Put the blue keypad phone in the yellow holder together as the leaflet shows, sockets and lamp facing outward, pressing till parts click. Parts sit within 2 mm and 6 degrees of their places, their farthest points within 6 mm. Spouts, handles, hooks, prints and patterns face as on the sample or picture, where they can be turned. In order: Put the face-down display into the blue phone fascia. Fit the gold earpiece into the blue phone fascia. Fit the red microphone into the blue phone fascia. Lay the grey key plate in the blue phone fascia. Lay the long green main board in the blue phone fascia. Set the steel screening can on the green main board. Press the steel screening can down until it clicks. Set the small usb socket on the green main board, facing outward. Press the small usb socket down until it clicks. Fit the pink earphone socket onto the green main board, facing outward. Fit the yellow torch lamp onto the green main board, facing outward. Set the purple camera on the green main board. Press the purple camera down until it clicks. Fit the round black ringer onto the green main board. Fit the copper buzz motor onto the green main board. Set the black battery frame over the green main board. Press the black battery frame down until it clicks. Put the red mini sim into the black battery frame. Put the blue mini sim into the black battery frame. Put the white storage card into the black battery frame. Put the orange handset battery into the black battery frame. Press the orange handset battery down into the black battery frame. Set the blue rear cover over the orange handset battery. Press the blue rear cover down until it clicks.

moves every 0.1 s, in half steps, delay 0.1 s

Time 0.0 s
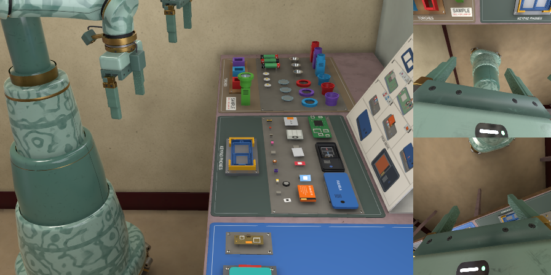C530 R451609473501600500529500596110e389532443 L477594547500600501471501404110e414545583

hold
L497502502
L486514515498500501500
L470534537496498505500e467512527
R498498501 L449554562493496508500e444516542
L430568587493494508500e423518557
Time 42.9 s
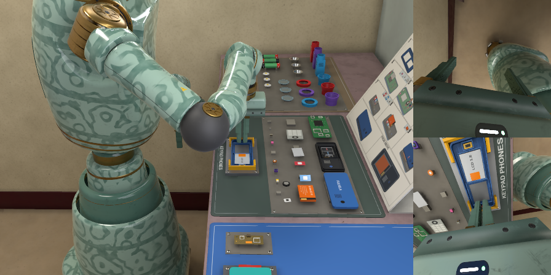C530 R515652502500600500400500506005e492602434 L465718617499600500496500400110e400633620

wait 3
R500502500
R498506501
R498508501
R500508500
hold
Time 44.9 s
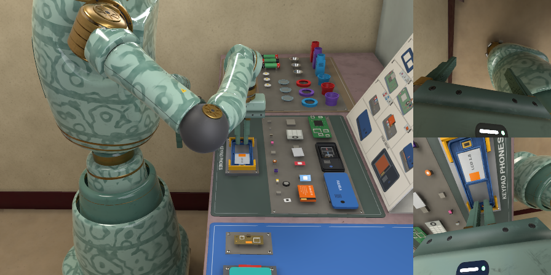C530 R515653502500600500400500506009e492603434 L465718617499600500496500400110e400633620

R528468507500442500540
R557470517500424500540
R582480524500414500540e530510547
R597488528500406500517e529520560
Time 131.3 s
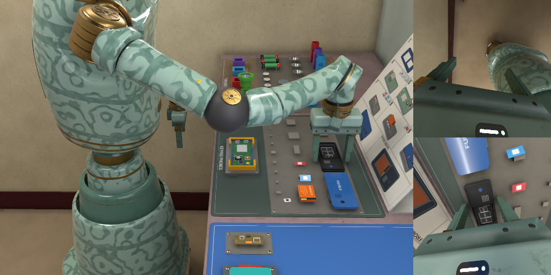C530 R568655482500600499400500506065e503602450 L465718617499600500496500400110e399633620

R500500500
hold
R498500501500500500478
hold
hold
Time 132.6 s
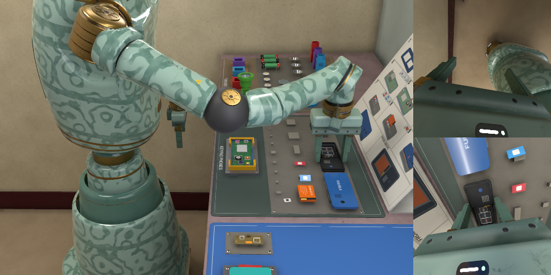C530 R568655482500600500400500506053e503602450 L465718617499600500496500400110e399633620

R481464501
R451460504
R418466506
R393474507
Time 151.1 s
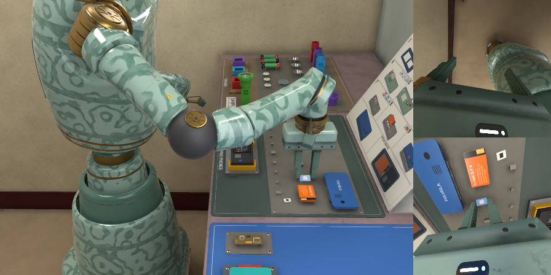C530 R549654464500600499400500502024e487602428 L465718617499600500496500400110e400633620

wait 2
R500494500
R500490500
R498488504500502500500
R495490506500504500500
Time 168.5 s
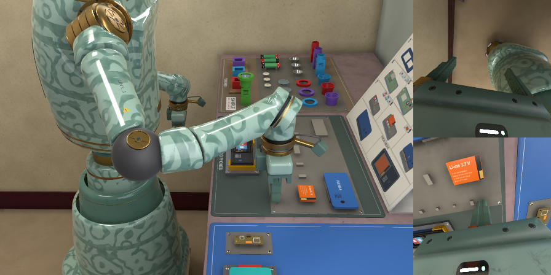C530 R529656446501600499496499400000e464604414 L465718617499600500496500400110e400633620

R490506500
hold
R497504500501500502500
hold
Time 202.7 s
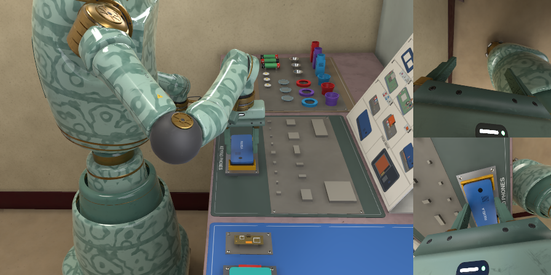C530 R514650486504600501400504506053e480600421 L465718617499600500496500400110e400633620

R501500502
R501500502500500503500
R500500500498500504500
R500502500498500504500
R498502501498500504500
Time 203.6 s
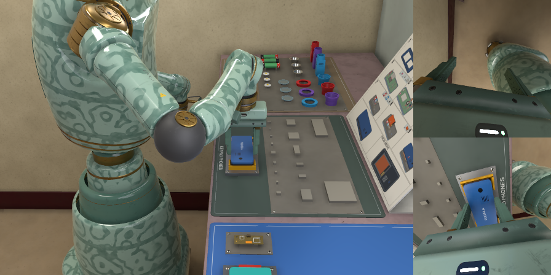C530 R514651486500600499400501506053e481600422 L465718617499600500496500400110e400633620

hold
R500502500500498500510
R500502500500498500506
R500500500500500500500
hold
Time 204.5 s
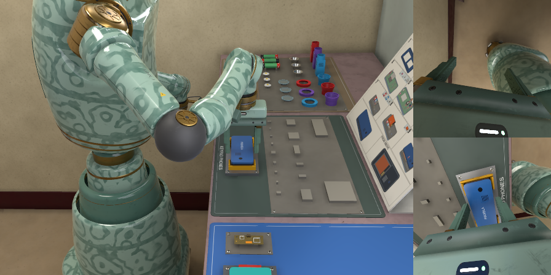C530 R514650487500600499400500505059e482600422 L465718617499600500496500400110e400633620

R501498514500500500475
R500500517
R499500513
hold
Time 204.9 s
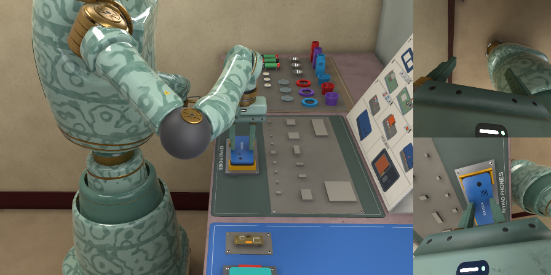C530 R514649489500600499400500505034e484600424 L465718617499600500496500400110e400633620

hold
R500498500
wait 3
R500502500
R500508500
R500514500
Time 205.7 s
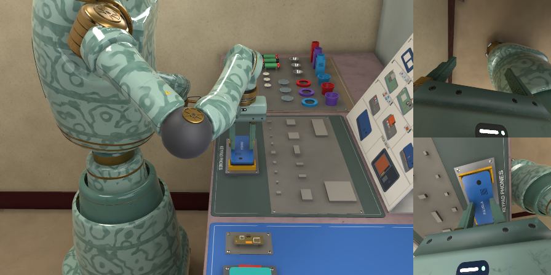C530 R514649490500600499400500505034e484600424 L465718617499600500496500400110e400633620

R498514501
R497520500
R497522500500500503500
R499522498
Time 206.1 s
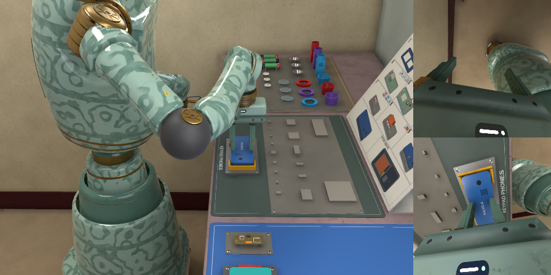C530 R514650490501600499400501505034e484600425 L465718617499600500496500400110e400633620

R499524498
R499526498
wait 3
R499510498
R499492498
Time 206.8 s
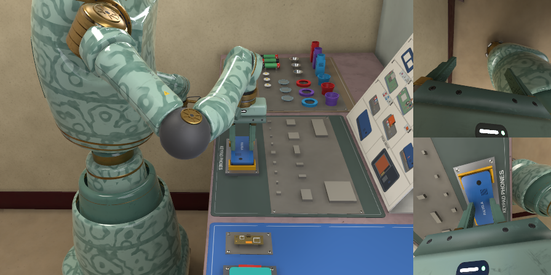C530 R514650490501600499400501505034e484600425 L465718617499600500496500400110e400633620

R499476498
R497462500500500500540
R490448497500500500540
R487438492500500500540
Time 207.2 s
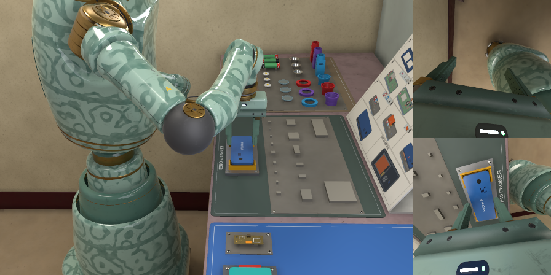C530 R514645490500600499400500505067e486597424 L465718617499600500496500400110e400633620

R486438491500500500536
R486448491
R488464494
R492476496
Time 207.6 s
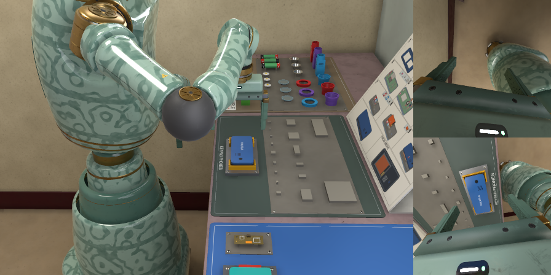C530 R511633488500600499400500505110e486589421 L465718617499600500496500400110e400633620

R496488498
hold
hold
hold
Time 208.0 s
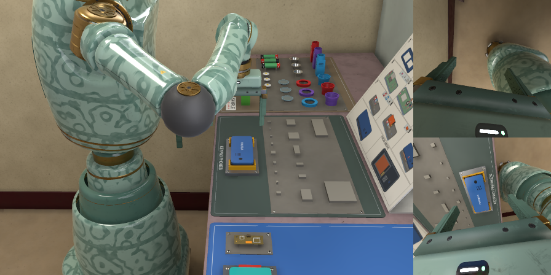C530 R510631488500600499400500505110e486586421 L465718617499600500496500400110e400633620

hold
hold
hold
hold
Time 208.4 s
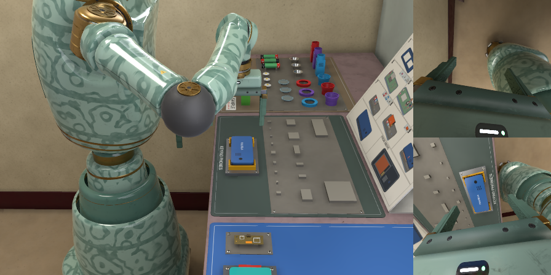C530 R510631488500600499400500505110e486586421 L465718617499600500496500400110e400633620

hold
hold
hold
hold
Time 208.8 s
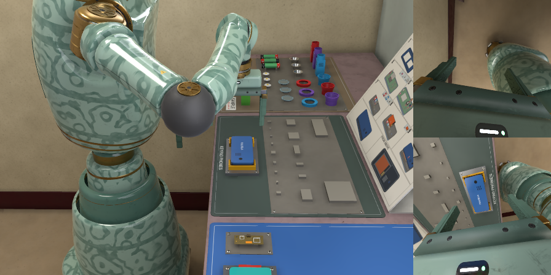C530 R510631488500600499400500505110e486586421 L465718617499600500496500400110e400633620

done
